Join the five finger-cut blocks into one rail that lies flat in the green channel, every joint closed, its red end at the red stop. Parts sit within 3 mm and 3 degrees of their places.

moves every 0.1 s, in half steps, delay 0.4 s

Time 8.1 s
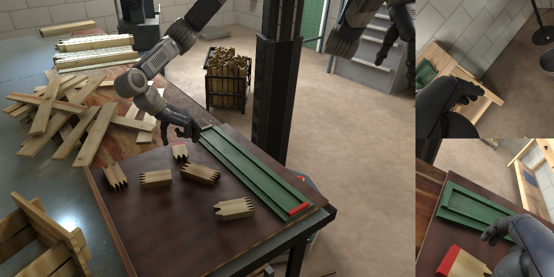C534 R475634443500600500597500523071t515504625i523590626m506591625r490540566l479539560e477572502 L606570414500600500480500598096t515512623i521394624m504394625r487393622l472396602e605577490

R502530502t500504500i500496500m500495500
R502524502t500504500i500496500m500495500
R502514502t500504500i500495500m500495500
Rt500504500i500495500m500495500
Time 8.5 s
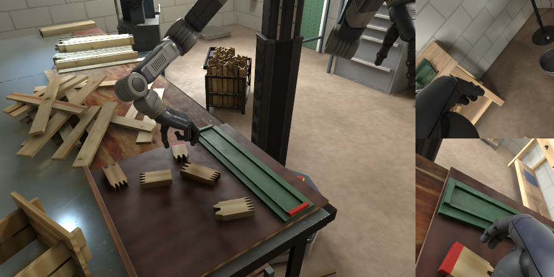C534 R475638443500600500597500523062t515508625i523585626m506585625r490540566l479539560e477573501 L606570414500600500480500598096t515512623i521394624m504394625r487393622l472396602e605577490

R502500502t500504500i500495500m500495500
Rt500504500i500495500m500495500
Rt500504500i500495500m500495500
Rt500504500i500494500m500495500
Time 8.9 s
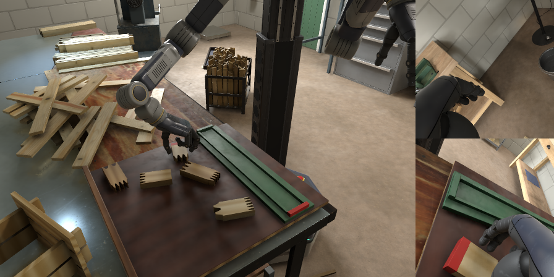C534 R475642443500600500597500524051t515513625i523579626m506578625r490540566l479539560e478573500 L606570414500600500480500598096t515512623i521394624m504394625r487393622l472396602e605577490

Rt500499500i500497500m501500500
Rt500508499i500497499m500497499r500500499l500500499
Rt501517497i500494498m500494497r500500497l500500497
Rt501523496i499491498m500490497
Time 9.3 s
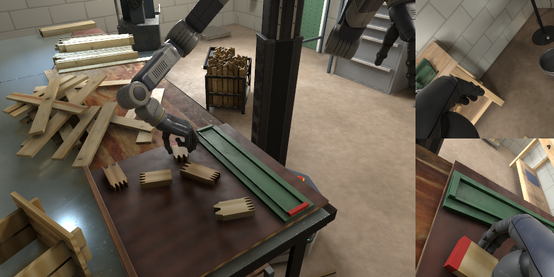C534 R475642443500600500597500524043t515515625i523574626m506573626r490540566l479539560e478573500 L606570414500600500480500598096t515512623i521394624m504394625r487393622l472396602e605577490

R502492502t501521496r500500497l501500497
R502484502t501521496i499489498m500489497r500500497l501501498e492494503
R502472502t502521496m499489497r500500497l501501498e489492507
R502462500500502500500r500500497l500500498
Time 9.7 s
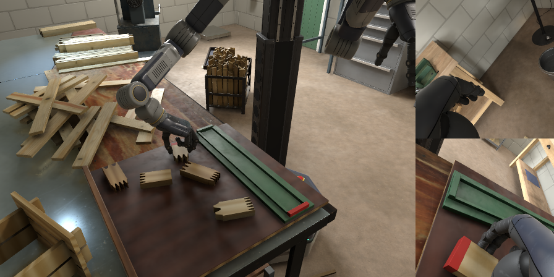C534 R475642443500600500597500524041t515517624i524573625m506573625r490540564l479539558e478573500 L606570414500600500480500598096t515512623i521394624m504394625r487393622l472396602e605577490

R508452497500508500500
R515448492500516500500r500500497l500500498
R526456485500528500500
R535468478500538500500
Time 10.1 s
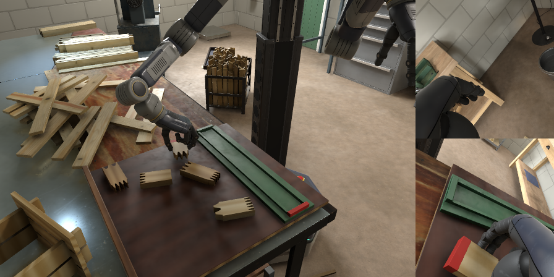C534 R475637443500600500597500523041t515517624i524573625m506573625r490540561l479540555e477572502 L606570414500600500480500598096t515512623i521394624m504394625r487393622l472396602e605577490

R546482472500550500500r499501498l500501498
R555492465500562500500e541534525
R566496456500576500500
R577498449498584500500r500502499l500501499e598562519
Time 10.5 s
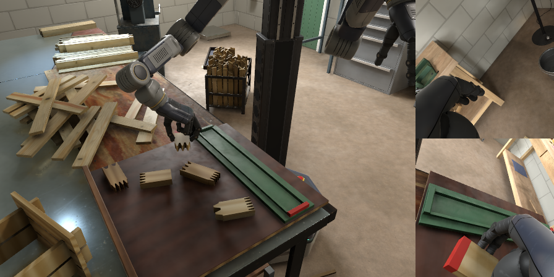C534 R480628439500600500600500504041t515517625i524573625m506573625r491540558l479540553e479574505 L606570414500600500480500598096t515512623i521394624m504394625r487393622l472396602e605577490

R584496442498592500500e645574505
R586498443500596500500e662562495
R584500446502596500500e643538504
R581500448500594502500e605518514
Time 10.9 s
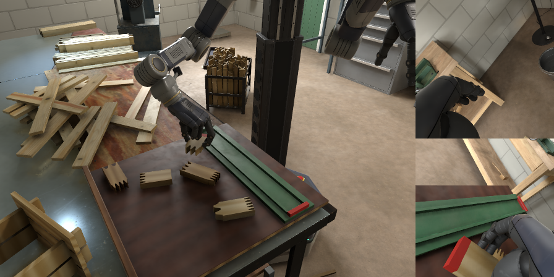C534 R493627429500600500588500452041t515517625i524573625m506573625r490541556l478541551e493585510 L606570414500600500480500598096t515512623i521394624m504394625r487393622l472396602e605577490

R571498453500584502500
R564498458500572502500 L499498504
R559500461500566502500
R559500463498564500500e479498473
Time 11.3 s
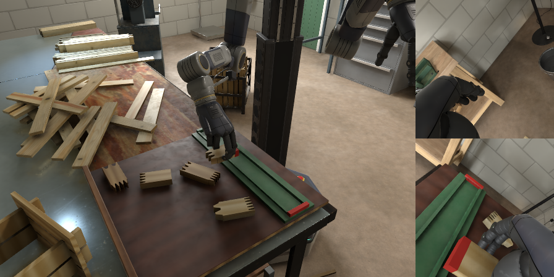C534 R511627416500600501534501406041t515517625i524573625m506573625r490542556l478542551e522594510 L606570414500600500480500598096t515512623i521394624m504394625r487393622l472396602e605577490

R557500461498564500500e472496450
R559498461498564500500e464490423
R560500459500568500500e465480395
R560504459500570500500e482470377
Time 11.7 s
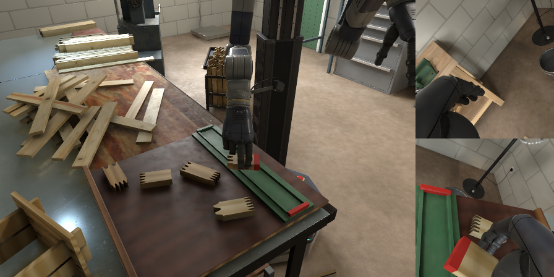C534 R525627406500600501478501403041t515517625i524573625m506573625r490542556l478542551e523594508 L606570414500600500480500598096t515512623i521394624m504394625r487393622l472396602e604577490

R555508463498562500500
R548514470498552500500
R537516479498540500500
R526516487498528500500
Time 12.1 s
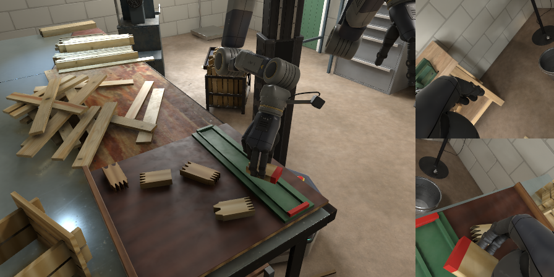C534 R536628398500600501438501421041t515517625i524573625m506572625r490542556l478542551e516590488 L606570414500600500480500598096t515512623i521394624m504394625r487393622l472396602e605577490

R513512496500516500500
R506508499
hold
hold
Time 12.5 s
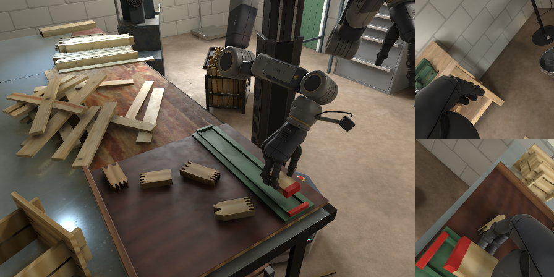C534 R544632392500600500417500444041t515517625i524573625m506572625r490542556l478542551e522585473 L606570414500600500480500598096t515512623i521394624m504394625r487393622l472396602e605577490

hold
R500500502
R500504500
R498508500498498498500
R498512500
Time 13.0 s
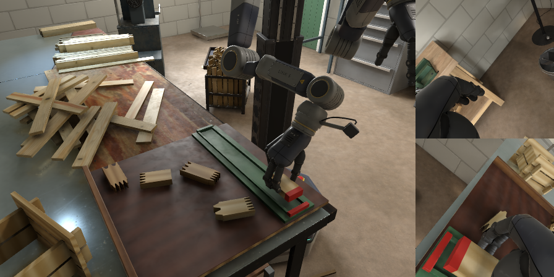C534 R545633392500600500416500446041t515517625i524573625m506572625r490542556l478542551e523584471 L606570414500600500480500598096t515512623i521394624m504394625r487393622l472396602e605577490

R500516502
R502518502
R502516502
R500514502
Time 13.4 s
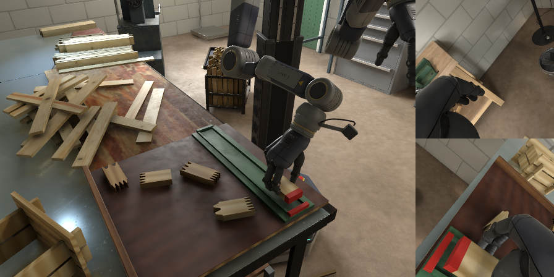C534 R544635391501600500416501446041t515517625i524573625m506572625r490542556l478542551e522584472 L606570414500600500480500598096t515512623i521394624m504394625r487393622l472396602e605577490

R502508500
R504504499
R505500495
R507500495
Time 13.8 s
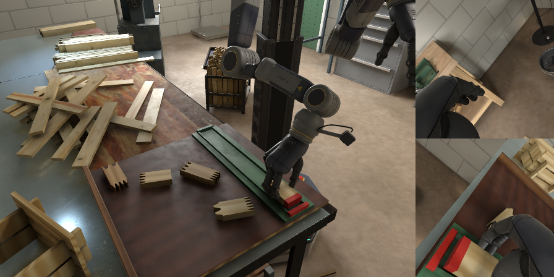C534 R544639391501600500416501446041t515517625i524573625m506572625r490542556l478542551e523585472 L606570414500600500480500598096t515512623i521394624m504394625r487393622l472396602e605577490

R506500497
R504500499
hold
hold
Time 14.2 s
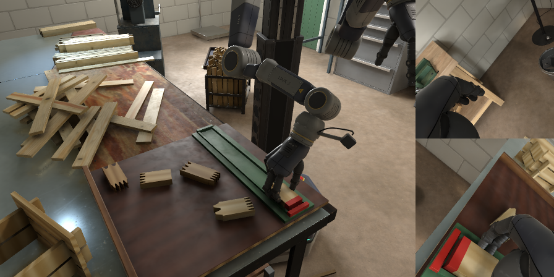C534 R545640390501600500416501446041t515517625i524573625m506573625r490542556l478542551e524584471 L606570414500600500480500598096t515512623i521394624m504394625r487393622l472396602e605577490

Rt502516497i499492499m500493498
Rt501506500i500497500m500497500
Rt500499500i500501500m500501500
Rt500498500i500502500m500502500
Rt500497500i500503500m500503500
Rt500496500i500504500m500504500
Rt500490500i500512500m500513500r500500503l500498504
Rt500490500i500514500m500514500r500499504l500499503
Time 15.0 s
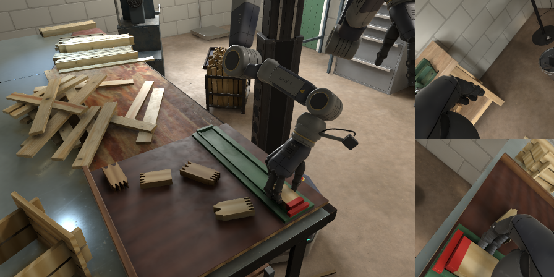C534 R546640390501600500416501446044t515515625i524574626m506574625r490542556l478542551e524584470 L606570414500600500480500598096t515512623i521394624m504394625r487393622l472396602e605577490

Rr500498507l501498506
Rr500500504l500500503
R500496502r500500504l500500503
R500492502r500500502l500500502
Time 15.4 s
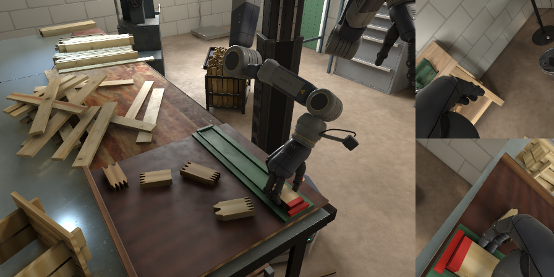C534 R546640389501600500416501446060t515508625i524583626m506583626r490542557l478541553e524584470 L606570414500600500480500598096t515512623i521394624m504394625r487393622l472396602e605577490

R500484502r500500502
R500472502r500500502
R495460505500498500500l501500501
R474454515500492500500r500499501
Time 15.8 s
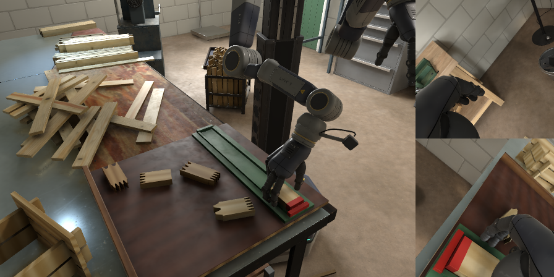C534 R546640389501600500416501446072t515503625i524590626m506590625r490541563l478540557e524584470 L606570414500600500480500598096t515512623i521394624m504394625r487393622l472396602e605577490

R446458527500486502500l500499501e462518542
R408470543500476502500l500499501
R378482557502468500500
R360494567502464500500
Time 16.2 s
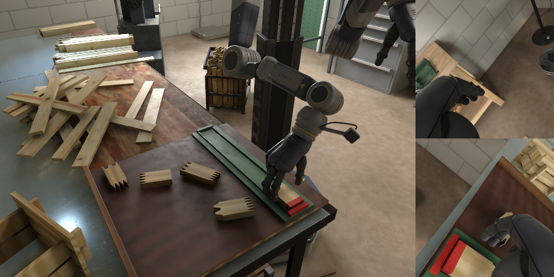C534 R545633390501600500417501444072t515503625i524590626m506590625r490541565l479540559e521585472 L606570414500600500480500598096t515512623i521394624m504394625r487393622l472396602e605577490

R358502568500462502500
R365512565500464502500
R380518557499468504500
R412520541499478504500
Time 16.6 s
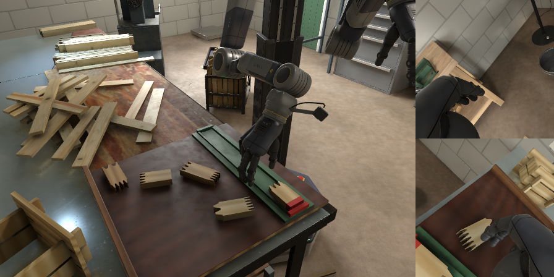C534 R523628400501600501429501429072t515503625i524590626m506590625r490540566l478539560e517592496 L606570414500600500480500598096t515512623i521394624m504394625r487393622l472396602e604577490

R446520525500486502500
R476516513
R493510507
hold
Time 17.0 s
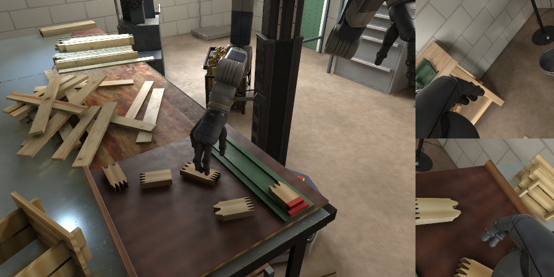C534 R495631413500600500449500414072t515503625i524590626m506590625r490540566l478539560e527594511 L606570414500600500480500598096t515512623i521394624m504394625r487393622l472396602e605577490

hold
hold
hold
R502504502t500504500i500496500m500495500
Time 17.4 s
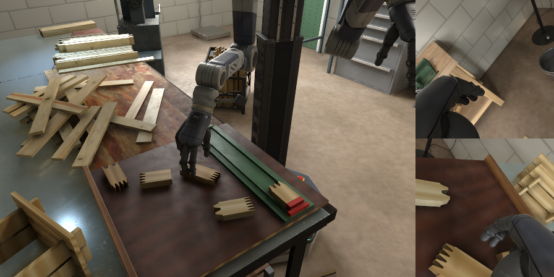C534 R490634415500600500452500412072t515503625i524590626m506590625r490540566l478539560e529594511 L606570414500600500480500598096t515512623i521394624m504394625r487393622l472396602e605577490

R501510504
R503522506i500496500m500495500
R503530506t500504500i500496500m500495500
R503530504i500496500m500495500
R502524502t500504500i500495500m500495500
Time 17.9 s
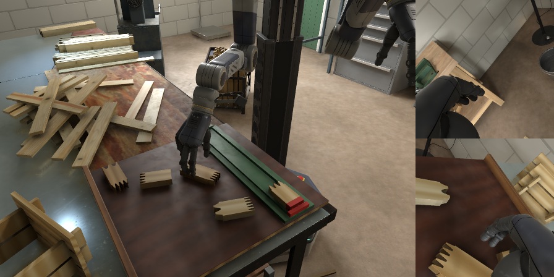C534 R490635415500600500452500412068t515505625i524588626m506587625r490540566l478539560e529594511 L606570414500600500480500598096t515512623i521394624m504394625r487393622l472396602e605577490

R502514502t500503500i500495500m500495500
Rt500504500i500495500m500495500
R502500502t500504500i500495500m500495500
Rt500504500i500495500m500495500
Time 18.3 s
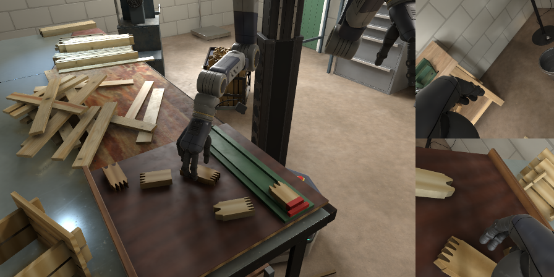C534 R491641416500600500452500412058t515509625i524583626m506581625r490540566l478539560e530594512 L606570414500600500480500598096t515512623i521394624m504394625r487393622l472396602e605577490

Rt500504500i500495500m500495500
Rt500504500i500494500m500495500
Rt499500500i500494500m500500499
Rt500502500i500499500m500499500
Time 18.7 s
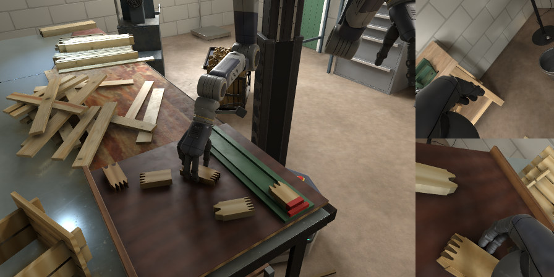C534 R491642416500600500452500412048t515513625i524577626m506575625r490540566l478539560e530594512 L606570414500600500480500598096t515512623i521394624m504394625r487393622l472396602e605577490

Rt500510499i500497499m500496499r500500499l500500499
R500496502t501519497i499494498m500491498r500500497l501500497
R500492502t502523496i499491498m500490497
R502484502t502521496i499490498r500500497l501501497
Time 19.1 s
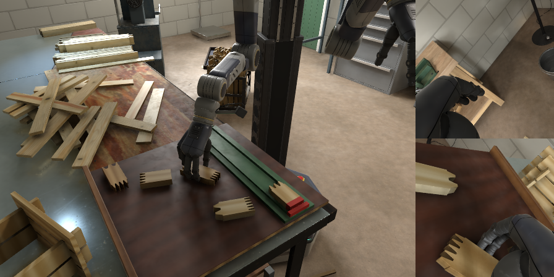C534 R491642416500600500452500412044t515513625i524572626m506573625r490540566l478539560e530594512 L606570414500600500480500598096t515512623i521394624m504394625r487393622l472396602e605577490

R502472502t502522496i499489498m500488497r500500497l501501497
R504462502500498500500
R506452501500490500500r500500497l500500498
R512450502500482500500
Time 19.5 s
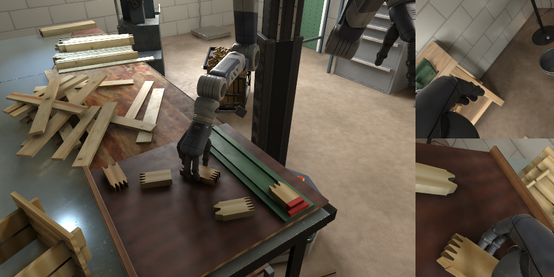C534 R491642416500600500452500412041t515516625i524572625m506572626r490540563l479539557e530594512 L606570414500600500480500598096t515512623i521394624m504394625r487393622l472396602e605577490

R518456500500470500500m499488496r500501497l500500498
R524468501500458500500
R532482500500444500500
R538490499500430500500r499501498l500501499
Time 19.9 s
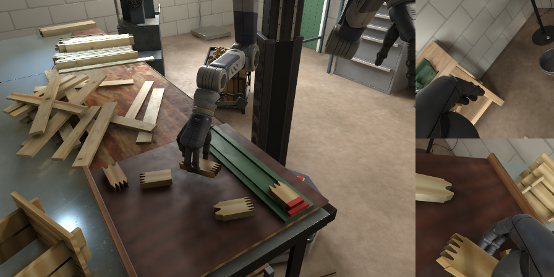C534 R491633416500600500457500410041t516516625i524572625m507571626r490540560l479540554e529594511 L606570414500600500480500598096t515512623i521394624m504394625r487393622l472396602e605577490

R547496498500418500500
R551498498500408500500e445496475
R555498499500402500500r500502499l500501499e427490468
R555500499500400500500
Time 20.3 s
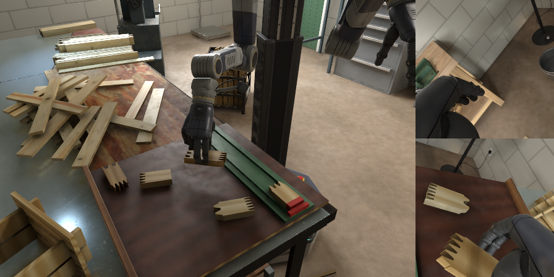C534 R497628415500600500491500400041t516516625i524572625m506571626r490541558l479540552e527594510 L606570414500600500480500598096t515512623i521394624m504394625r487393622l472396602e605577490

R557500497500400498500
R559498498500400498500
R557498497500400500500
R557500499500402500500
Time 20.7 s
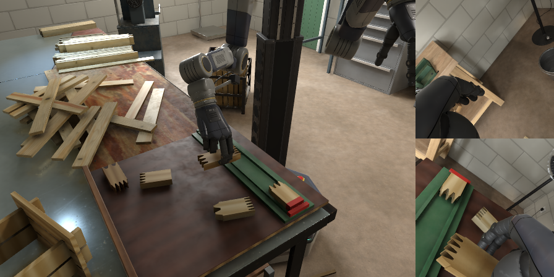C534 R510627414499600500564500424041t516516625i524572625m506571626r490543556l478542551e513592503 L606570414500600500480500598096t515512623i521394624m504394625r487393622l472396602e605577490

R553502499500410500500
R547504498500420500500
R538510499500432498500
R532514500500444498500
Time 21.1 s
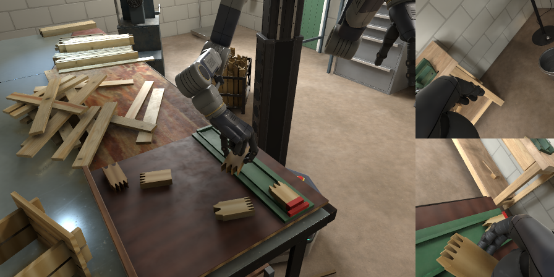C534 R520627413500600500598500479041t516516625i524572625m506571626r490543556l478542551e500585488 L606570414500600500480500598096t515512623i521394624m504394625r487393622l472396602e605577490

R524518501500458500500
R518518502498470500500
R510514503498484500500
R506506503500494500500
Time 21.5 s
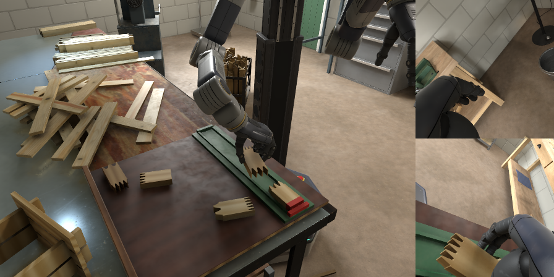C534 R530629412500600500594500535041t516516625i524572625m506571626r490543556l478542551e499578473 L606570414500600500480500598096t515512623i521394624m504394625r487393622l472396602e605577490

R502502502500498500500
hold
hold
hold
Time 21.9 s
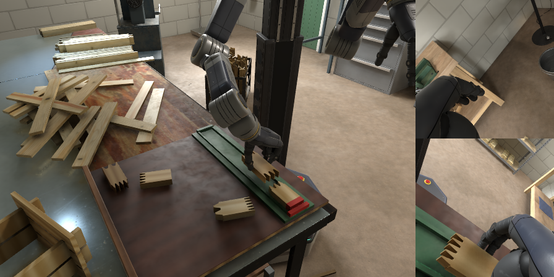C534 R533633412500600500585500553041t516516625i524572625m506571626r490543556l478542551e500576469 L606570414500600500480500598096t515512623i521394624m504394625r487393622l472396602e605577490

R502500502
R502502502498498500500
R501506504
R501510504498498500500
R502516502e499496496
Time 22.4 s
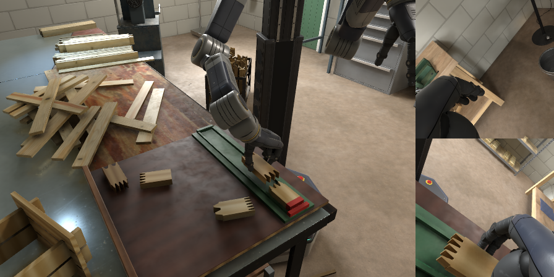C534 R533634412501600500585499553041t516516625i524572625m506571626r490543556l478542551e500576469 L606570414500600500480500598096t515512623i521394624m504394625r487393622l472396602e605577490

R502518502
R500516502
R502512502
R504508501t500522496
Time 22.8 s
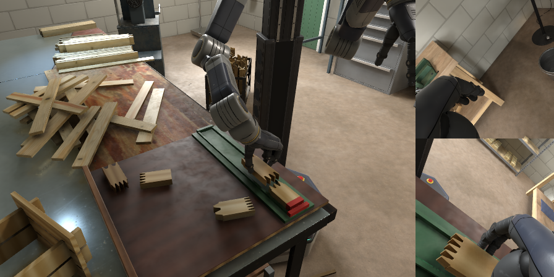C534 R533636412501600499584500555041t516516625i524572625m506571626r490543556l478542551e500576469 L606570414500600500480500598096t515512623i521394624m504394625r487393622l472396602e605577490

R506504497
R507500491
R509498489
R510498487
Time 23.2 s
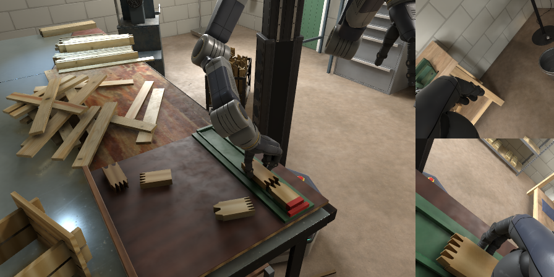C534 R533639412501600499584500555041t516516625i524572625m506571626r490543556l478542551e501576468 L606570414500600500480500598096t515512623i521394624m504394625r487393622l472396602e605577490

R509498489
R507498493
R504498497
hold
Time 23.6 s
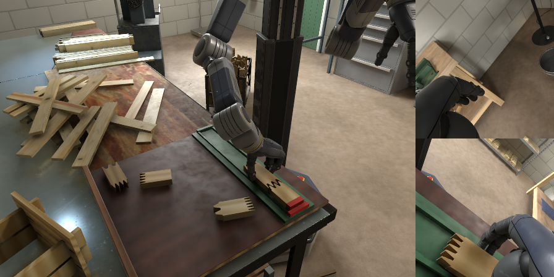C534 R535640409501600499584500554041t515516625i524572625m506571626r490543556l478542551e502574465 L606570414500600500480500598096t515512623i521394624m504394625r487393622l472396602e605577490

hold
Rt500517497i499492498m500491496
Rt500506499i500497499m500497499
Rt500499500i500501500m500501500
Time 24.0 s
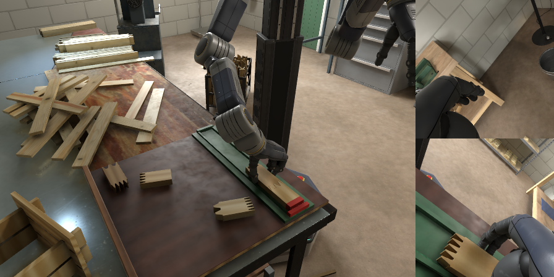C534 R536640408501600499584500554041t515516625i524572625m506571626r490543556l478542551e503574464 L606570414500600500480500598096t515512623i521394624m504394625r487393622l472396602e605577490

Rt500498500i500502500m500502500
Rt500497500i500503500m500503500
Rt500496500i500504500m500504500
Rt500490500i500513500m500513500r500498504l500498504
Rt499489500i500515500m500515500l500499503
Rt499493500r500498507l501498506
Rr500500504
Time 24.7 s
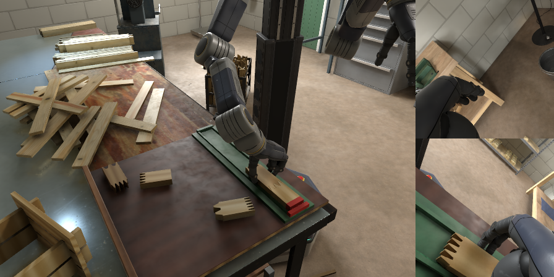C534 R536640408501600499584500555050t516511625i524577625m506576626r490543556l478542551e503573464 L606570414500600500480500598096t515512623i521394624m504394625r487393622l472396602e605577490

R502496502r500500504l500500503
R502492502t500501500r500500502l500500502
R502484502r500500502
R502472502r500500502
